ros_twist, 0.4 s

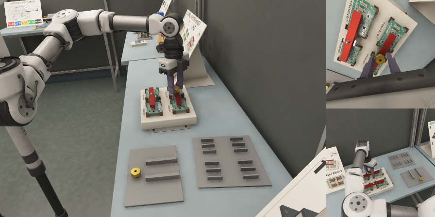R 690 236 89, 1 0 -100, 72 69 1, 36. Base. Camera 625 -538 474, 1 86 -52, 99 -6 -8

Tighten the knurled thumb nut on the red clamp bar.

twist: {linear: {x: -0.001, y: 0.000, z: 0.001}, angular: {x: 0.00, y: 0.00, z: 0.09}}
gripper: {position: 0.015}
cmd_vel: {linear: {x: 0.000, y: 0.000}, angular: {z: 0.000}}
